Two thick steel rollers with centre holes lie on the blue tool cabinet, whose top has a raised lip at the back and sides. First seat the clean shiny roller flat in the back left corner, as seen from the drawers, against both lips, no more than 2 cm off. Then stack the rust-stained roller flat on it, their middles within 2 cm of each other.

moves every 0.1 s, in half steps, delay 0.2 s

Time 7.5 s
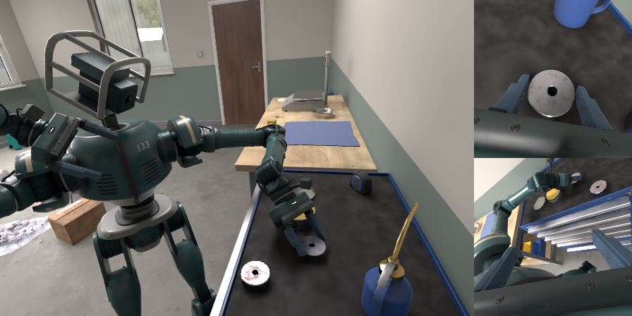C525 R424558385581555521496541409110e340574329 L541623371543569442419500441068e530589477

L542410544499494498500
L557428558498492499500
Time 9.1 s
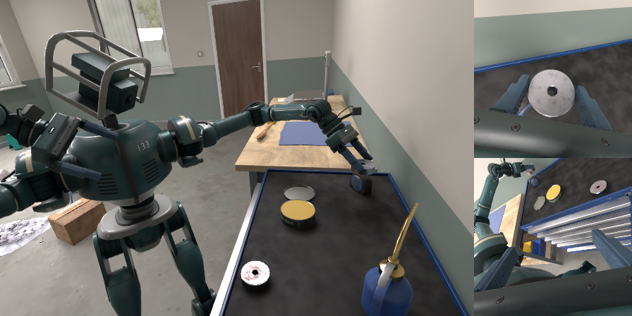C525 R424558385581555521496541409110e340574329 L598599428554569451433500426068e517575508

L574528578499490498500
L567546568499490498500
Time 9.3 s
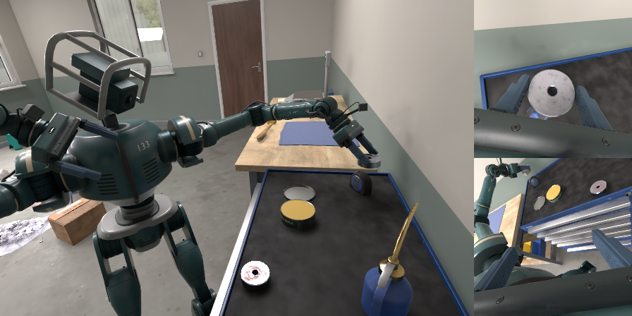C525 R424558385581555521496541409110e340574329 L606599436555568452435500424068e517575508

L549566550502492499500
L530576531502494499500
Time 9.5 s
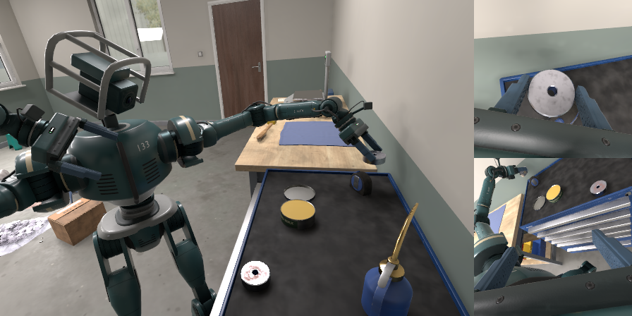C525 R424558385581555521496541409110e340574329 L614603445557568454438500422068e518576507

L513566515
L502546506
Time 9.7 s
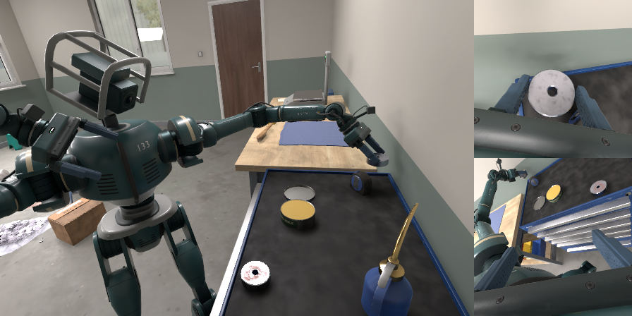C525 R424558385581555521496541409110e340574329 L618611449558568456439500421068e519576506

L496522501
hold
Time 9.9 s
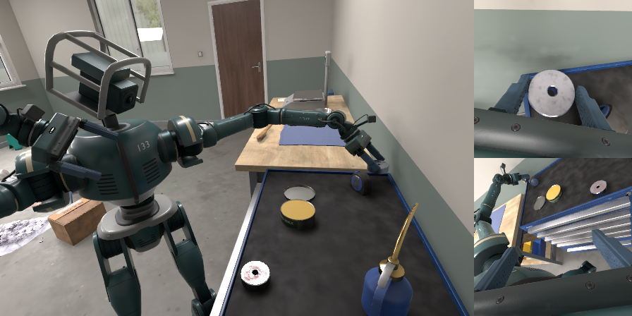C525 R424558385581555521496541409110e340574329 L620618451559568456440501420068e519577506

hold
hold
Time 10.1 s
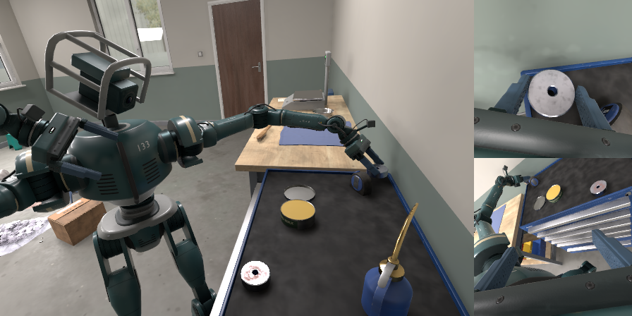C525 R424558385581555521496541409110e340574329 L620620451559568456440501420068e519577506

hold
hold
L498494499
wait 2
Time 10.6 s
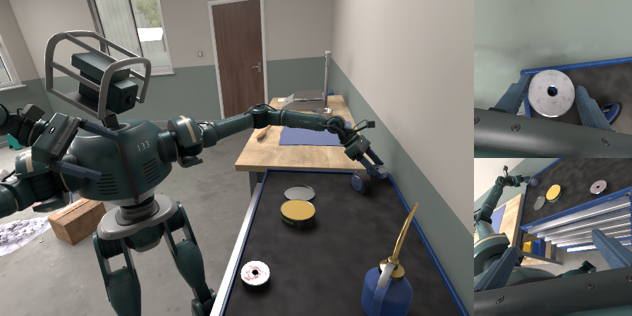C525 R424558385581555521496541409110e340574329 L619620451558569457440501420068e519577506

hold
L500496500
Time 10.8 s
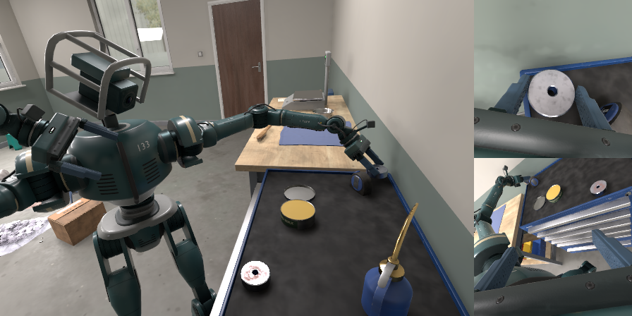C525 R424558385581555521496541409110e340574329 L619620450558569457440501420068e519577506

L502500499
L501504498
L501506498
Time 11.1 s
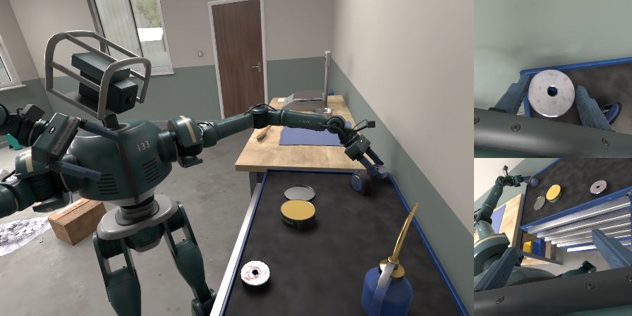C525 R424558385581555521496541409110e340574329 L620620450558568456440500420068e519577505

L501506498
L501506498
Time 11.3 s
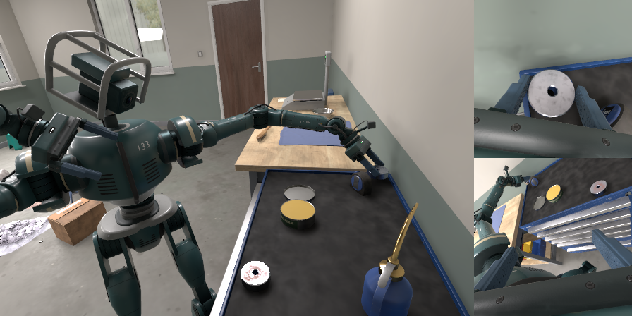C525 R424558385581555521496541409110e340574329 L620621450558569456440500420068e520577505

L502504499
L502504499
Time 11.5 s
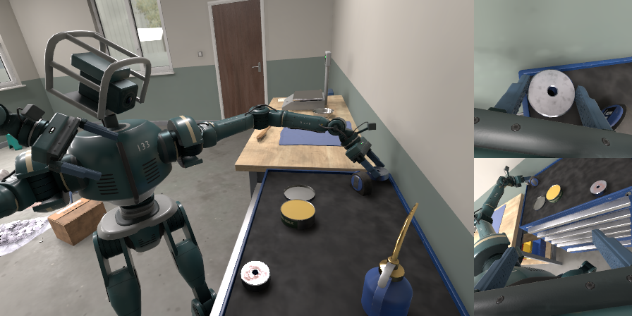C525 R424558385581555521496541409110e340574329 L620622450558569456440500420068e520577504

L502504499
L499506498
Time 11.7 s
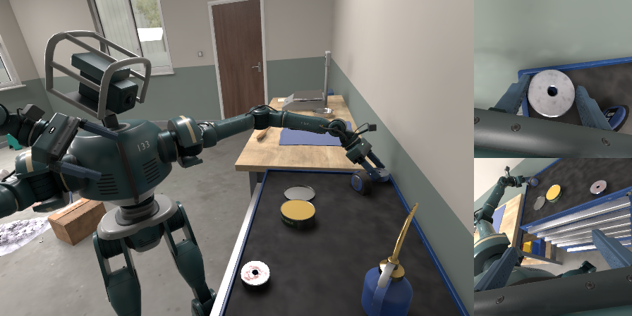C525 R424558385581555521496541409110e340574329 L621623449558568456440501420068e520578504

L500506500
L500506500
